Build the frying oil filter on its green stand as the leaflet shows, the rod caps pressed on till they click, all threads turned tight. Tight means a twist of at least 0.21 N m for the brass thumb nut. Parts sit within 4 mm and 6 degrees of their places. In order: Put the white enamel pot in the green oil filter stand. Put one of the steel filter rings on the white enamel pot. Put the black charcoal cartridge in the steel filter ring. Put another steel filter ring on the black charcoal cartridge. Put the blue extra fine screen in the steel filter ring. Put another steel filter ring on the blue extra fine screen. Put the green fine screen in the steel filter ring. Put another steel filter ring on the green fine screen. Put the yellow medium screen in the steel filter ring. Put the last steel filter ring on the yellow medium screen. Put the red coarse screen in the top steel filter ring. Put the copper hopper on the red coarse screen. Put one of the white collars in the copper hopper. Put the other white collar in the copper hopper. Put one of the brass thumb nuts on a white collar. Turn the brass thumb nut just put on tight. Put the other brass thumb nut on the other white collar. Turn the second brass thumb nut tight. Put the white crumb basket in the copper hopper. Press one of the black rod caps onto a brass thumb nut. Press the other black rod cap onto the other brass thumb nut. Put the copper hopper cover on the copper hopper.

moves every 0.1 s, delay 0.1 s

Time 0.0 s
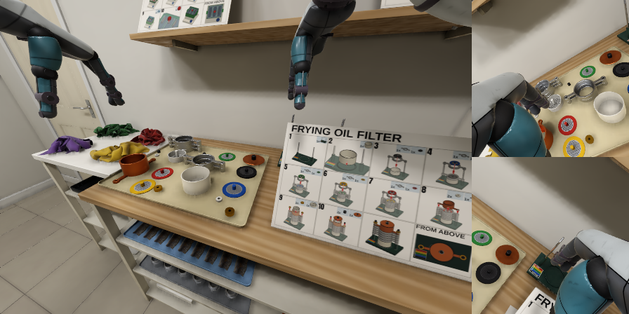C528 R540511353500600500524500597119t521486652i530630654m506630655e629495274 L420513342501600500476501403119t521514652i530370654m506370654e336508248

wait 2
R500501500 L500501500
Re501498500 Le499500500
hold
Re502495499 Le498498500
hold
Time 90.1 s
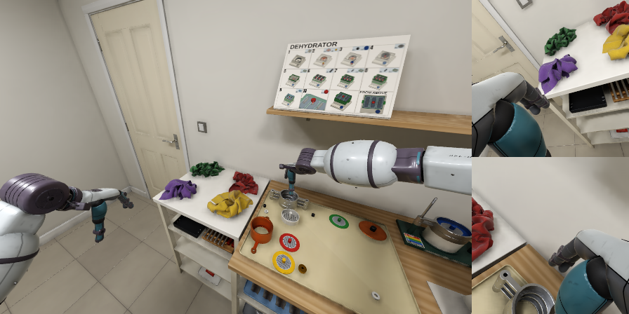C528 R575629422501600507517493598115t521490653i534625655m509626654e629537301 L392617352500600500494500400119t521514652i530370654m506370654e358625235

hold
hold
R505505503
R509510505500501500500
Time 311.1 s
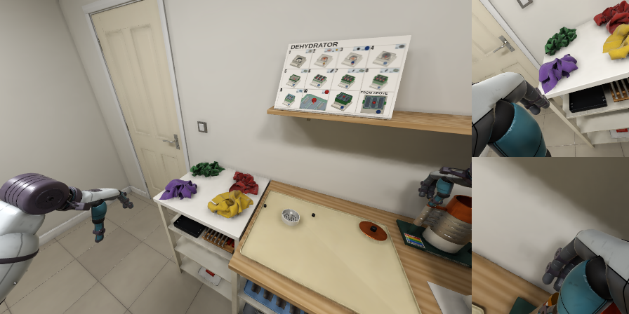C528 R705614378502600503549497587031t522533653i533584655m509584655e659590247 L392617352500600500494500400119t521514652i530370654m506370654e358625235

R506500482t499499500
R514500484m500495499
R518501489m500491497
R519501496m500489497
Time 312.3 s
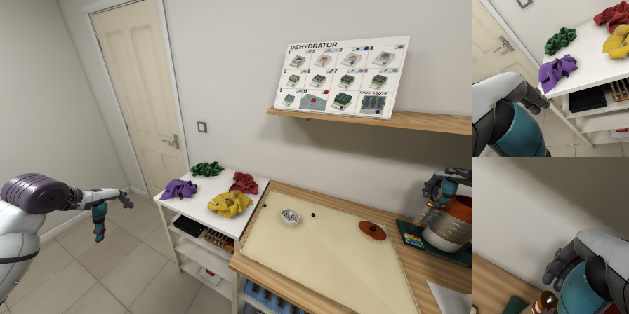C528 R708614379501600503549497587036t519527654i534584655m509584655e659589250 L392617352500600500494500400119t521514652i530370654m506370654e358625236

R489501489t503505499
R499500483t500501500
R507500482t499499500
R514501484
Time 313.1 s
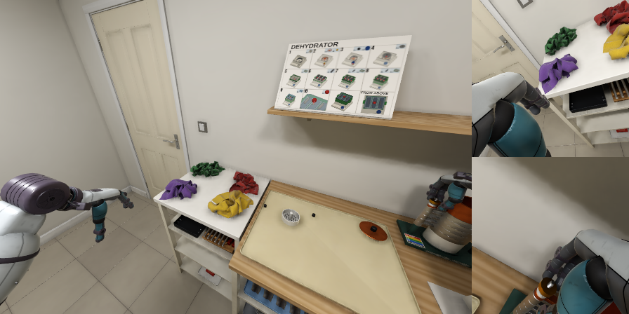C528 R711614372502600503548496587034t522532653i535590655m509584654e661589243 L392618352500600500494500400119t521514652i530370654m506370654e359625235

Ri499494499m500502501
Ri500499499m501503501
Ri500501500
Rm500501500
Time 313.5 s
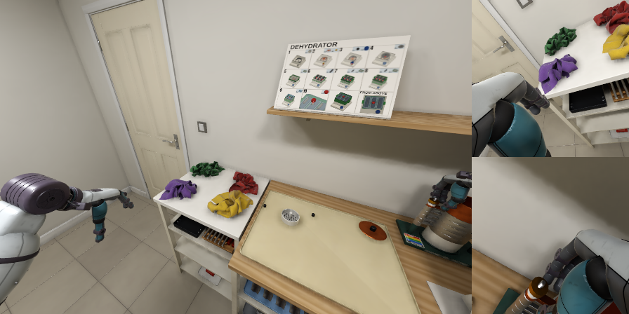C528 R714614373501600503549497587031t522532653i533582654m509584654e660588246 L392617352500600500494500400119t521514652i530370654m506370654e358625236

hold
R500500501
R500499507
R498499513
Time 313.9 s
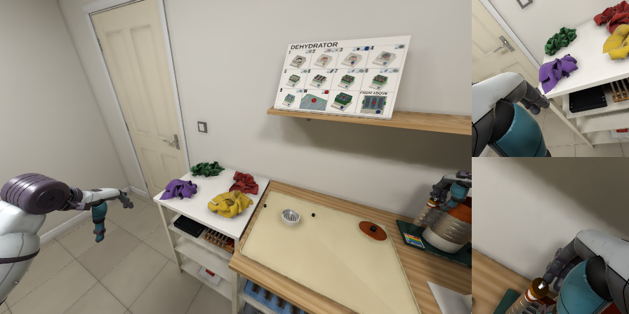C528 R713614374501600503549497587032t522532653i533584654m509584654e660588246 L392617352500600500494500400119t521514652i530370654m506370654e358625236

R493500516
R487501514
R482500510
R480501505t505505500
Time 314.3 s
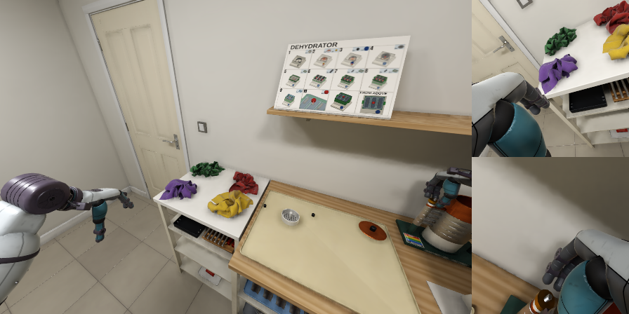C528 R711614379501600503549497587037t517527653i533584654m509584654e659588251 L392617352500600500494500400119t521514652i530370654m506370654e358625236

R483502497t505507500
R489501489e506502482
R498501483t500501500e508499480
R507500482500500500500t499499500
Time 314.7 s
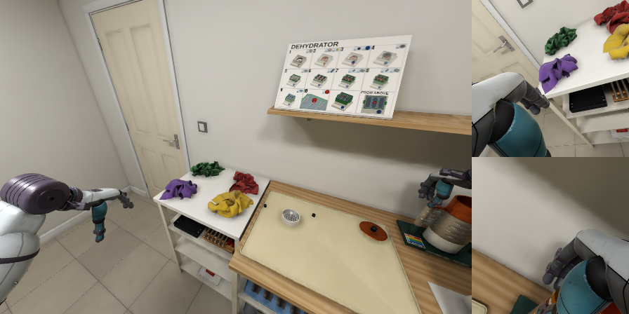C528 R705614376502600503549496587032t522533653i533584654m509586655e660590246 L392618352500600500494500400119t521514652i530370654m506370654e359625235

R514501484
R518501488m499491498
R519500496i500498500m500490498
R518500503i499494499m500493498
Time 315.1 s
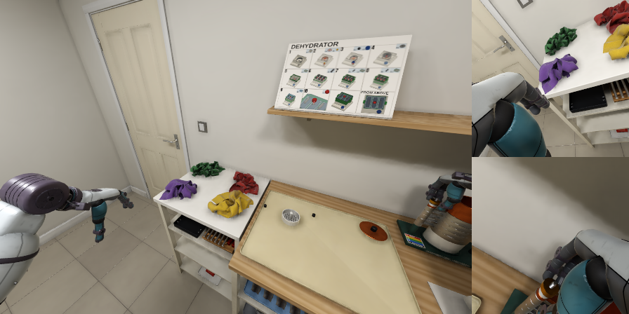C528 R711614372502600503548496587034t521532653i535590655m509584654e661589243 L392617352500600500494500400119t521514652i530370654m506370654e359625235

R511500510i499493499m500499500
R503500515i499495499m500502501
R493500517i500499500m500503501
R486500515i500501500
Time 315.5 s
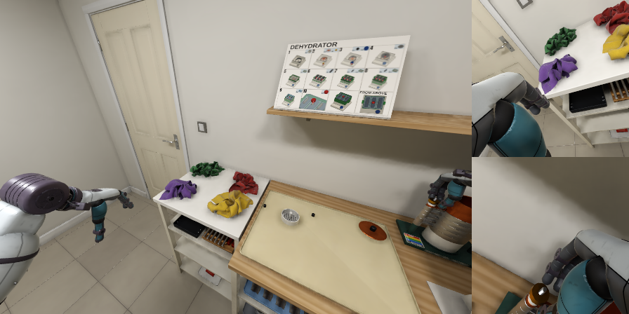C528 R713614376501600503549497587031t521531653i533582654m509583654e660588248 L392617352500600500494500400119t521514652i530370654m506370654e358625236

R482500509
R480501504t505506500
R483501496t506508499
R489501489
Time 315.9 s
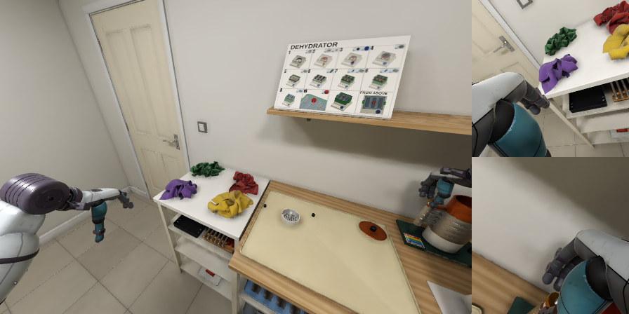C528 R706614379502600503548496587033t521531654i534584654m509584655e659589250 L392617352500600500494500400119t521514652i530370654m506370654e358625236

R499501483t500501500
R507500482t499499500
R514501484t499498500
R518501489m499491498
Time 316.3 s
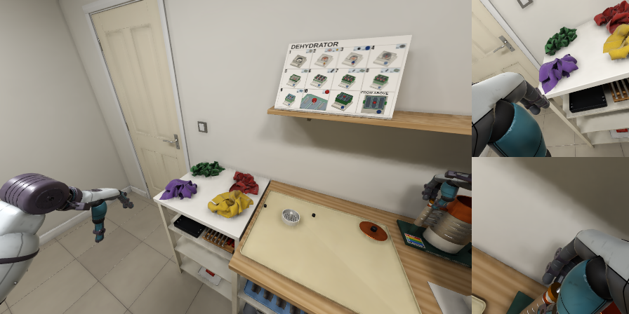C528 R706614373502600503548496587035t522533653i534584654m510592656e661590243 L392617352500600500494500400119t521514652i530370654m506370654e358625235

R519501496m499489497
R518501503
R511500510i498493499m500499500
R503499515i499495499m500502500
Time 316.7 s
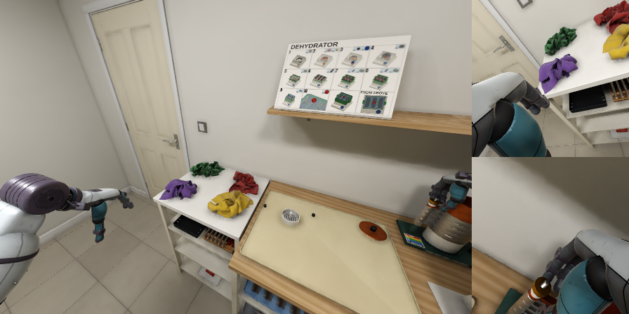C528 R713614373502600503548497587031t522532653i534585655m509581654e661589245 L392617352500600500494500400119t521514652i530370654m506370654e358625236

R493499516i500499500m500503501
R486501514i501501500
R482500509t502502500
R480501505t504505500
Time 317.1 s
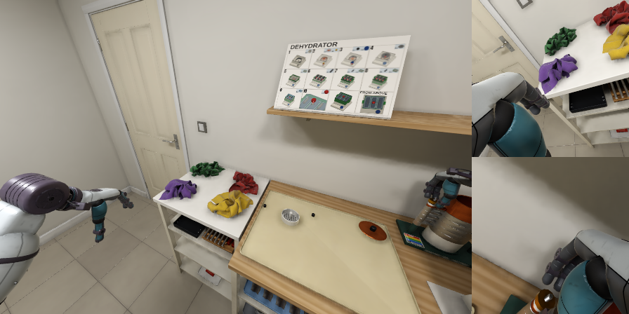C528 R709614379502600503548497587037t518527653i534584654m509584655e659589251 L392617352500600500494500400119t521514652i530370654m506370654e358625236

R484501497t504507500
R489501489e506501483
R499501483t500501500
R506500482
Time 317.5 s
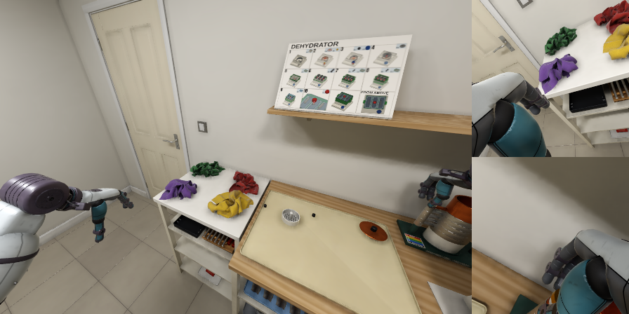C528 R705614376503600503549496587033t522533653i534584654m509588656e660590244 L392617352500600500494500400119t521514652i530370654m506370654e358625235

R514501484t499499500m500496499
R518501489m500491498
R519501496i499498500m500489497
R518501503t500499500
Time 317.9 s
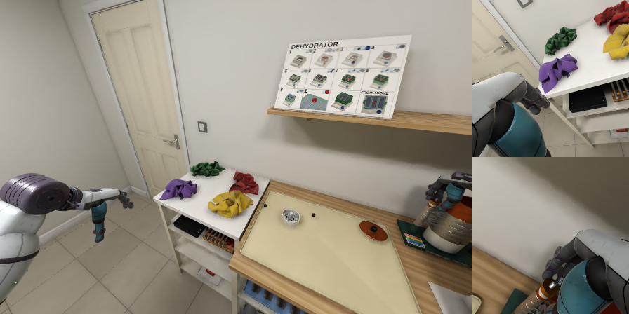C528 R710614372502600503548496588035t521532653i536590655m509585655e661589242 L392617352500600500494500400119t521514652i530370654m506370654e359625235

R511500510i498493499m500499500
R503500515i498495499m500502501
R493499517i500499500m500503501
R487500515i500501500
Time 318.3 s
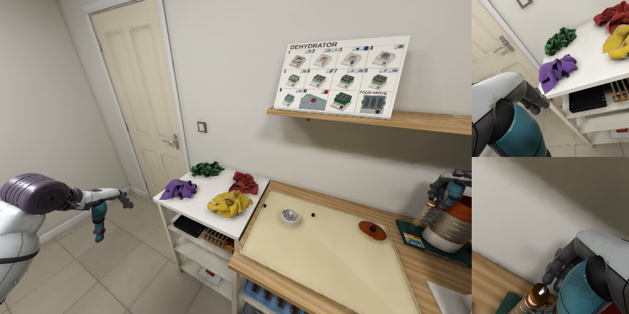C528 R713614376501600503549497587031t521531653i533583654m509583654e660588248 L392617352500600501494501400119t521514652i530370654m506370654e358625236

R482500509
R480501504t505506499
R483501496t505508499
R489500489
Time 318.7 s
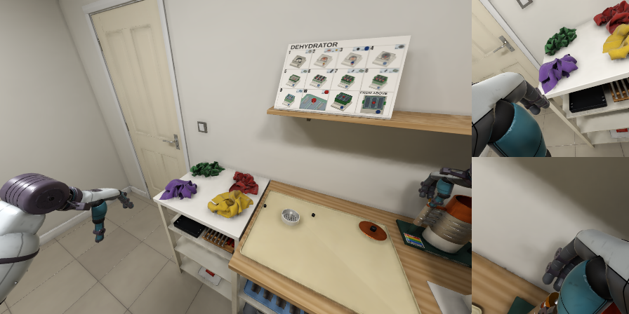C528 R706614379502600503549496587032t522532653i533584654m509584655e659590249 L392617352500600500494500400119t521514652i530370654m506370654e358625235

R499501483t500501500
R507500482t499499500
R514501484
R518501489m499491497
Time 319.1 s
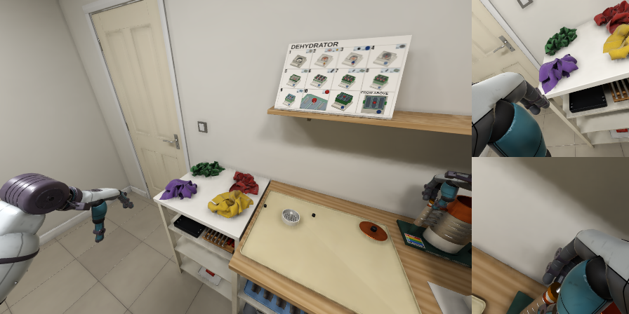C528 R706614373502600503548496587035t522533653i533584654m510592656e661590243 L392617352500600500494500400119t521514652i530370654m506370654e358625235

R519501496m499489497
R518501503i499494499
R511500510i499493499m500499500
R503500515i499495500m500502501
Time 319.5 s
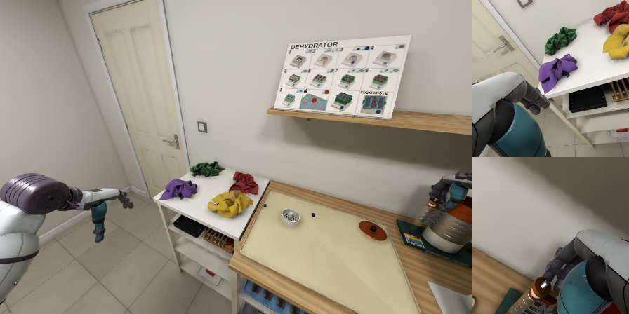C528 R713615373502600503548497587031t521532653i534585654m509581654e661589245 L392617352500600500494500400119t521514652i530370654m506370654e358625236

R493500517i500499500
R486500514i500501500
R482499509m500501500
R480501504t505505500e501502495
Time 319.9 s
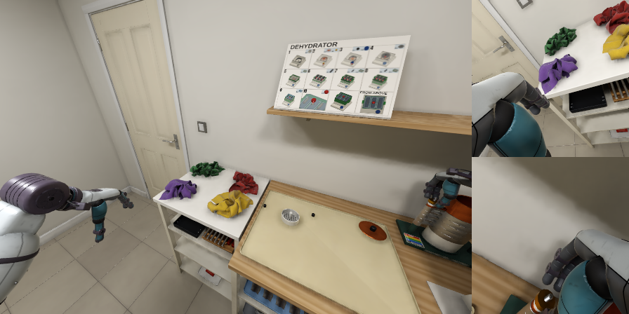C528 R710614378502600503549497587036t517527653i533583654m509583654e659589251 L392617352500600500494500400119t521514652i530370654m506370654e358625236

R483501497t506507500
R489501490
R498502483t500501500
R506501482t499499500
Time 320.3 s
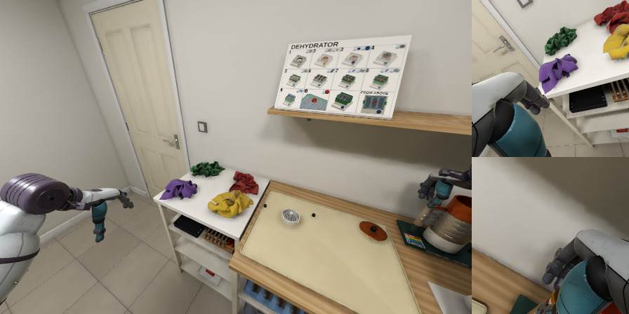C528 R705615376503600503548496587032t523533653i533584654m509588655e660590245 L392618352500600500494500400119t521514652i530370654m506370654e359625235

R514501484m500496499
R519501488t499499500m500491498
R520500496m500489498
R518500502i499494499m500492498
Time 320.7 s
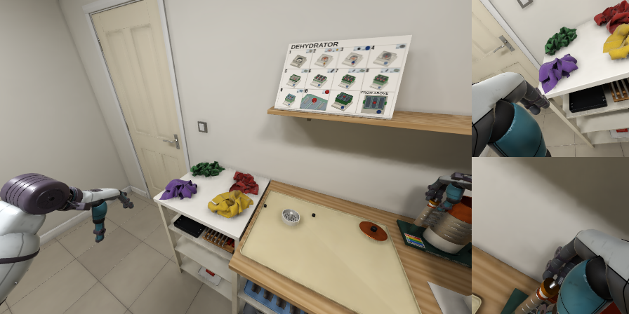C528 R711615372502600503548496587034t522532653i535590655m509584654e661589243 L392618352500600500494500400119t521514652i530370654m506370654e359625235

R511500504i499492499m500499500
Ri499495499m500503500
Ri500499500
Ri500502500
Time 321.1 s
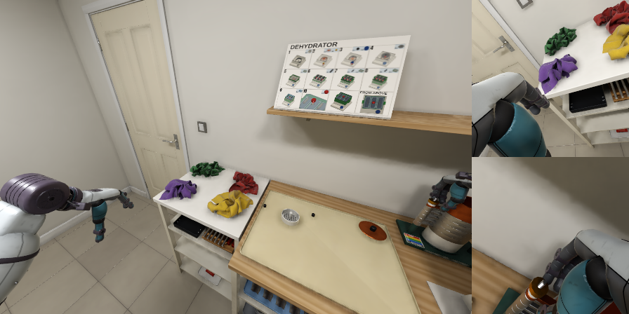C528 R713615373502600503549497587030t521532653i533582654m509583654e661588245 L392617352500600500494500400119t521514652i530370654m506370654e358625235

hold
hold
R500500507
R499500513
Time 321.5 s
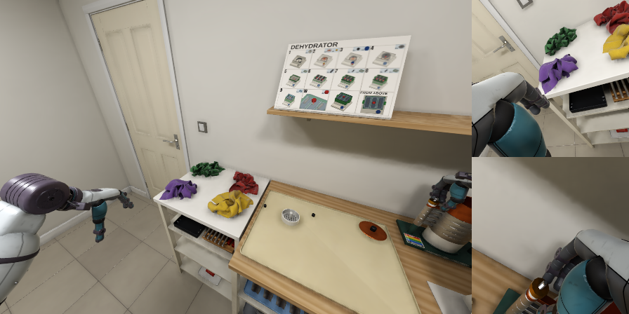C528 R714615373502600503549497587032t521532653i534584654m509584654e661588245 L392617352500600500494501400119t521514652i530370654m506370654e358625236

R493500517
R487501514
R481500509
R479501504t505505499
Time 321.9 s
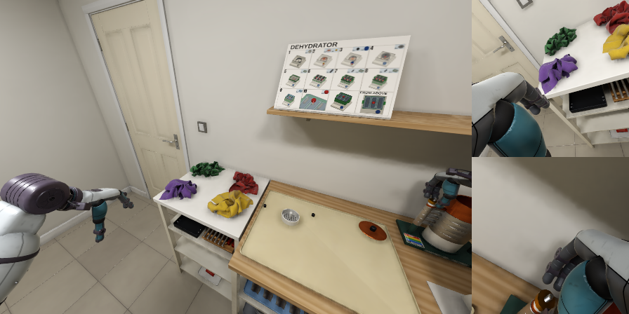C528 R711615379502600503549497587038t517526654i534584654m509584654e659588250 L392617352500600500494500400119t521514652i530370654m506370654e358625236

R483501497t506507499
R490501490
R499501483t500501500
R506500481
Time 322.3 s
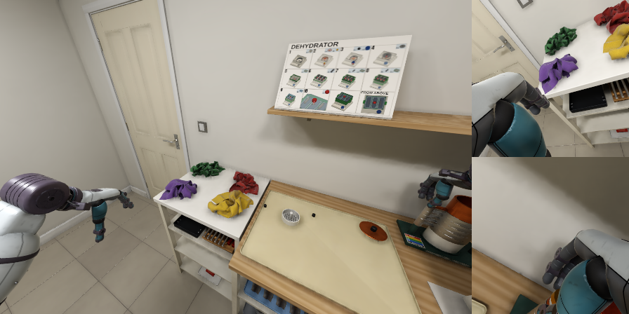C528 R705615376502600503549496587032t523533653i534584654m509586654e660590246 L392617352500600500494500400119t521514652i530370654m506370654e359625235

R514501484t499499500
R518501489m499491498
R519501496m499489498
R519501502i498494500m499492499
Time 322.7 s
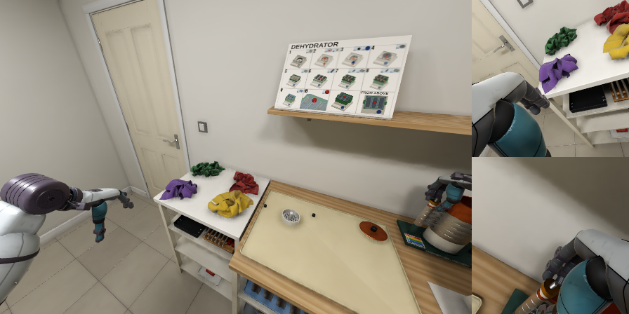C528 R710615372502600503548496588034t522532653i535590655m509584654e661589243 L392618352500600500494500400119t521514652i530370654m506370654e359625235

R513501509i498492499m500499500
R504500515m500502500
R493500517i500500499
R486499515i500502500m500502500
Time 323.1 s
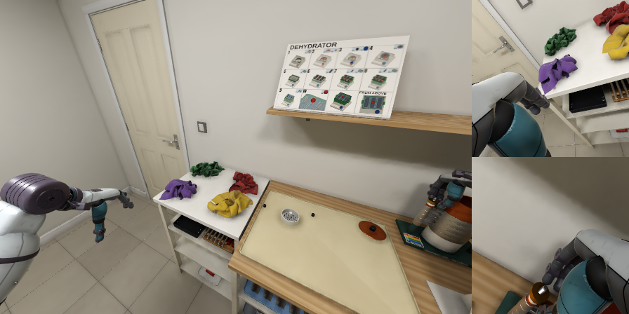C528 R713615377501600503549497587031t522532653i533582654m509583654e659589248 L392617352500600501494501400119t521514652i530370654m506370654e358625236

R481499509
R479500504
R482501497t508507500
R489501490t503504500e506501483
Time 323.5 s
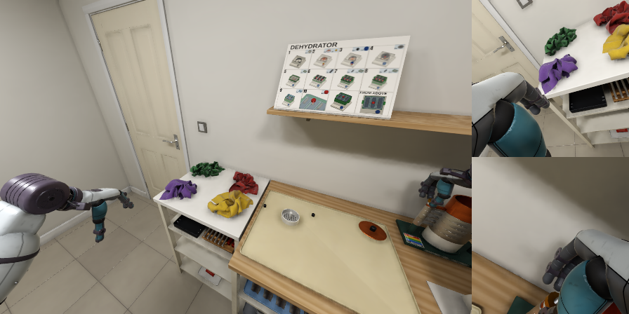C528 R706615379502600503549496587033t522531653i533584654m509584654e659590249 L392617352500600500494500400119t521514652i530370654m506370654e358625236

R498500484t500501500
R507500482t499499500
R514501483
R520501487m499491498
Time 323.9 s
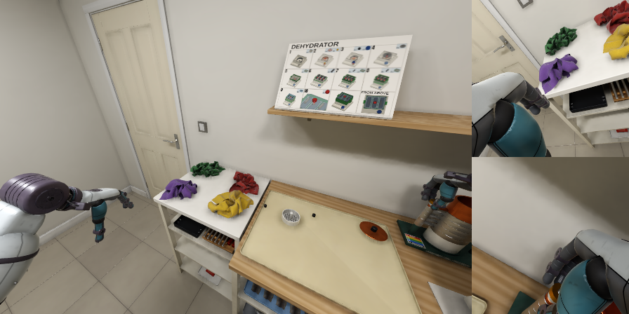C528 R706615373502600503548496588036t522532653i533584654m510592656e661590243 L392617352500600500494500400119t521514652i530370654m506370654e359625235

R521500495m499489498
R521500502i498495500m500490498
R514500509i498493499m500497499
R503500515i499495499m500502500
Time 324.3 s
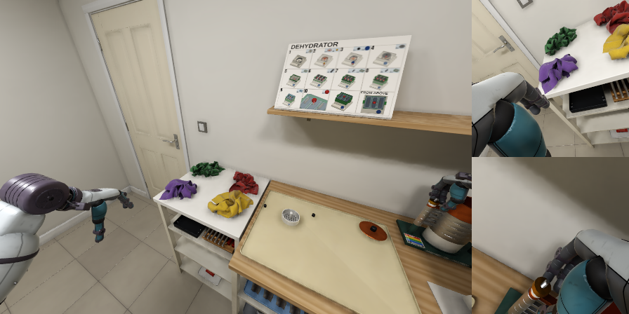C528 R713615373502600503548497588031t522532653i533585655m509581654e661589244 L392617352500600500494500400119t521514652i530370654m506370654e358625235

R493499517i500499500
R485499515i501501500m500503501
R482499509
R479500504t507504500
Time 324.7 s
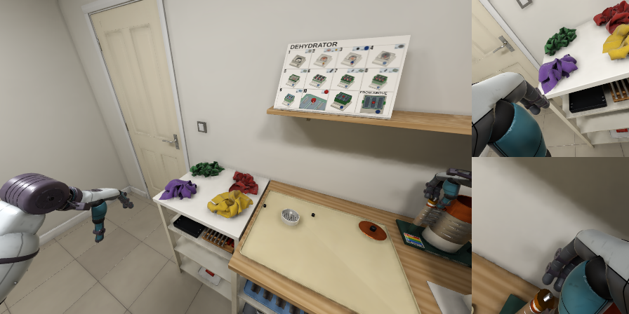C528 R710615379502600503548497587037t516527653i534583654m509584654e659589250 L392617352500600500494500400119t521514652i530370654m506370654e358625236

R482501497t507507500
R489501490t504505500
R499501484t500501500
R507500482t499499500
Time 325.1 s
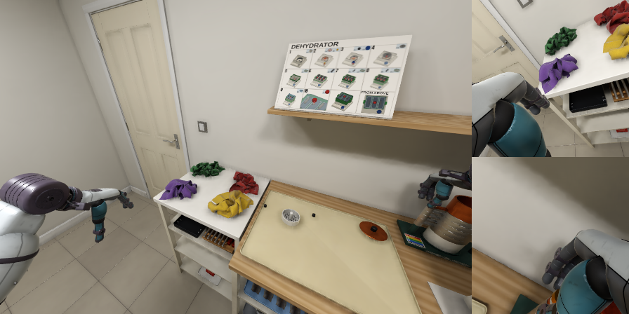C528 R705615376502600503549496587032t523533653i534584654m509588655e660590245 L392617352500600500494500400119t521514652i530370654m506370654e359625235

R514501484m500496499
R518501488t499499500m499492498
R520500495m499489497
R520500501i498496500m500492498
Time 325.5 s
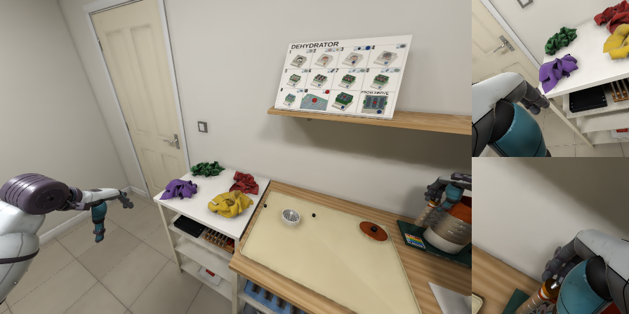C528 R709615372502600503548496588035t522532653i536589655m509586655e661590242 L392617352500600500494500400119t521514652i530370654m506370654e359625235

R514500502i497493499m500498499
Rm500501500
R501500500i499499500m500503501
Ri500501500
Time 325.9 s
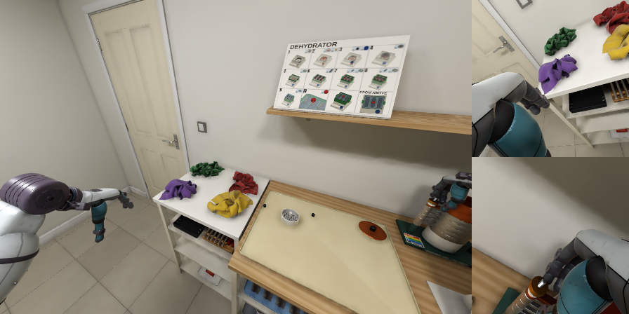C528 R713615373502600503549497587031t521532653i533583654m509583654e660589245 L392617352500600500494500400119t521514652i530370654m506370654e358625235

hold
hold
hold
R501501501
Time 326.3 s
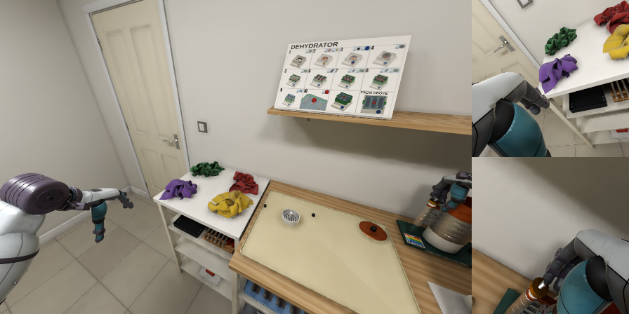C528 R714615373502600503549497587032t521532653i533584654m509584654e661589245 L392617352500600500494500400119t521514652i530370654m506370654e358625235

hold
hold
hold
R495499502
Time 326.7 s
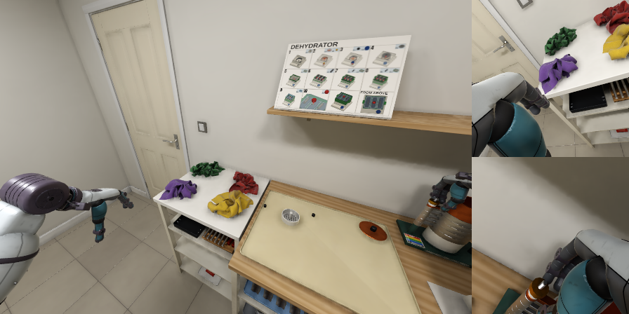C528 R714615373502600503549497587032t521532653i533584654m509584655e660589245 L392617352500600500494500400119t521514652i530370654m506370654e358625235

R491498504
R488498505
R489498504500498500500
R493499503500489500500
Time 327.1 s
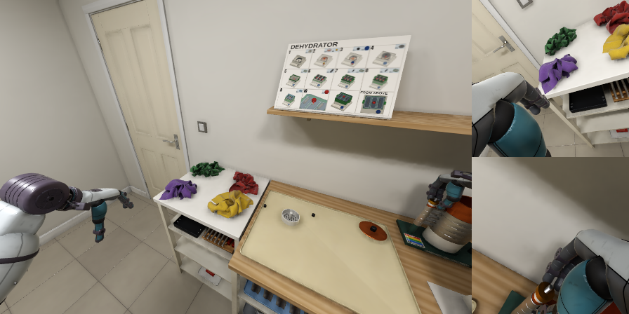C528 R710614375502600503549496587032t521532653i533584654m509584655e660589246 L392617352500600500494500400119t521514652i530370654m506370654e358625235

R498499501500479501500
R501500500500473501500
R502500500500471501500
R501500501500471500500
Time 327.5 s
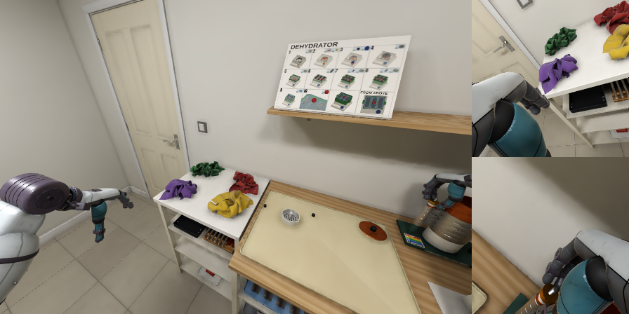C528 R709614375501600503516497599032t521532653i533584654m509584655e660588249 L392617352500600501494501400119t521514652i530370654m506370654e358625236

R501499501501473500500t500502500i500499500m500498500
R500500500501482501500t500505500i500496500m500495500
R500500500500493501500i500492500m500495500
Rt500504500i500496500m500495500
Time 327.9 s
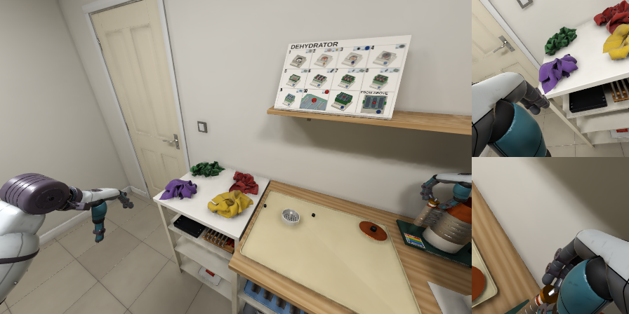C528 R709614375499600504490496599026t522535653i533581654m509581655e658585254 L392617352500600500494500400119t521514652i530370654m506370654e358625235

Rt500501500i500501500m500495500
R500500499t500504499i500497499m500498499
Rt501513496i499492498m500495497
Rt501514496i499491498m500494497
R500500499500502500500t501515496i499491498m499493497
R500500499500510500500t502516495i499490497m499492497
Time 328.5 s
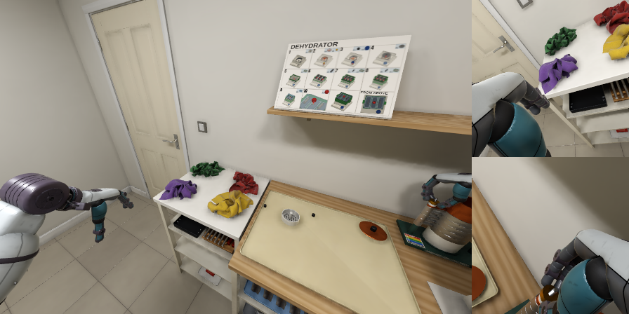C528 R709614375499600504491496600021t521538653i534579655m509578654e658585254 L392617352500600500494500400119t521514652i530370654m506370654e358625235

R500500499500520500500e506504481
R500500499500525500500t503518495i498489497m500491497
R500499499500527500500t504517495i498491497
R500500499500527500500t505519494i498490497m499489495
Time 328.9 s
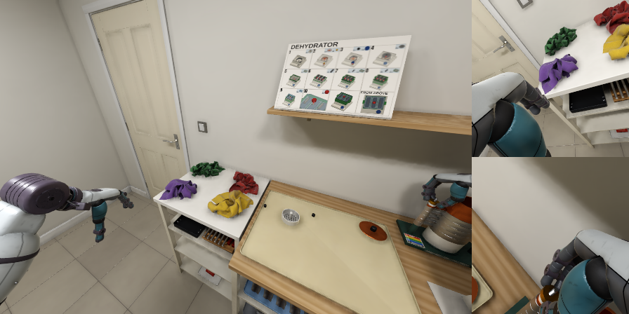C528 R709614375500600504513496599020t519538652i534578654m509579655e660586249 L392617352500600501494501400119t521514652i530370654m506370654e359625236

R500500500500527499500t507522494i498489497m499488495
R500500499500527499500t507523493m499487495
R500499499500528499500t508523493
R500500499500528500500t509522493m499487494
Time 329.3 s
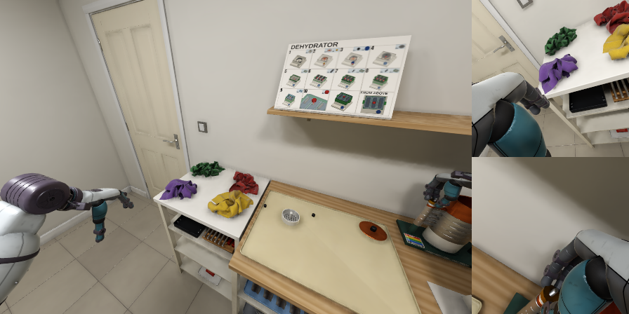C528 R709614375501600503548496588019t518539652i535576654m509579655e661588246 L392617352500600500494500400119t521514652i530370654m506370654e359625236

R499500500499527500500
R500500500499527500500t509519494m500489495
R500499500499526499500
R500499499499517499500t509518495i497491497
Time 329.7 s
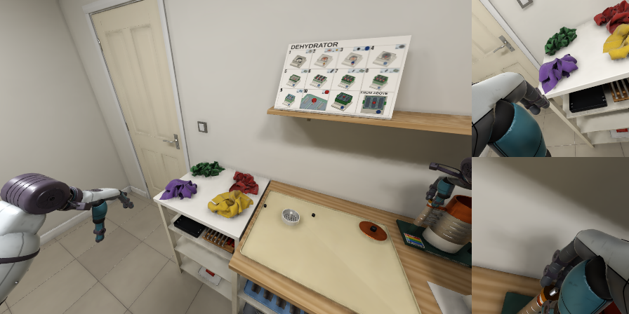C528 R709614376502600503580497561017t518540652i535576654m509579654e658590250 L392618352500600500494500400119t521514652i530370654m506370654e359625235

Rt510518495
Rt510517495
R501499498500501500500
Rt510517495
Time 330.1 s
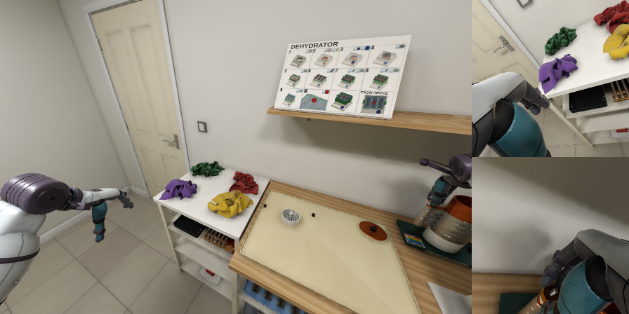C528 R708614376503600502585497553017t518540652i535576654m509579654e657591252 L392617352500600500494500400119t521514652i530370654m506370654e358625235

hold
Rt505509498i498496499m499494498
Rt499500500i500499500m500499500
Ri500501500m500501500
Rt500499500
Ri499501500m500500499
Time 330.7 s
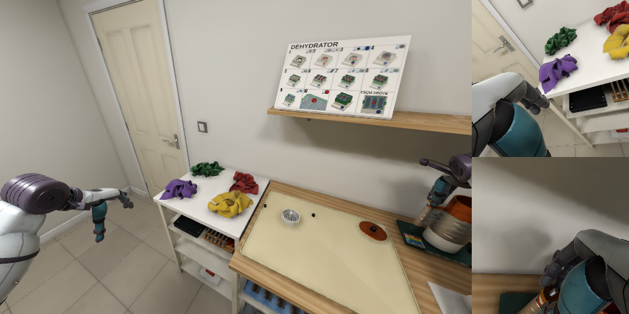C528 R709614376503600502585496552021t518538653i535578655m509581655e657591252 L392617352500600500494500400119t521514652i530370654m506370654e359625235

Rt501499500m500501500
Rt501496500i499503500m500504500
Ri500503499
Rt500498500m500501500
hold
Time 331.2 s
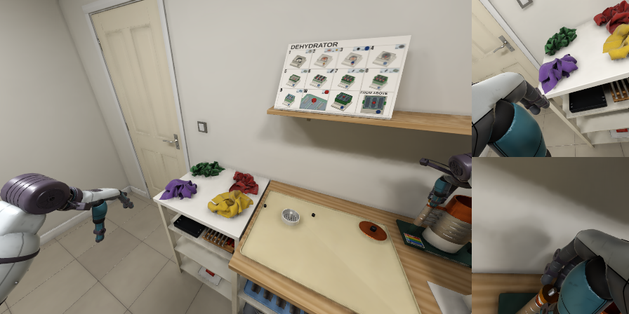C528 R709614375503600502586496551028t519535653i535582655m509584654e657591252 L392618352500600500494500400119t521514652i530370654m506370654e359625236

R500501500500489500500
R500501500500470500500
R501500499500457500500
R502499498501455501500t501499500i499501500e510488484
